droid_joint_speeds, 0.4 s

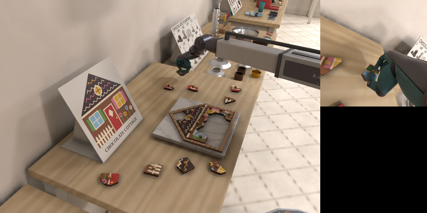R joints 1 85 271 -3 -48 7, 910 -15 47, 0 1 -100, 99 -11 0, 0, tips 18 35 104, 19 58 104, 7 33 79, -8 29 72, -17 30 62. Torso joints 670. Base. Camera 29 1027 721, 59 -59 -55, -69 -72 4

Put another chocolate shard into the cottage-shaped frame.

[-0.34, 0.03, -0.185, -0.74, -0.30, 1.33, 1.00, 0.000, 0.005, -0.002, -0.001, -0.004, -0.003, 0.000, 0.000, -0.007, 0.000, 0.000, -0.006, 0.000, 0.001, -0.003, 0.000, 0.000, 0.000, 0.000]
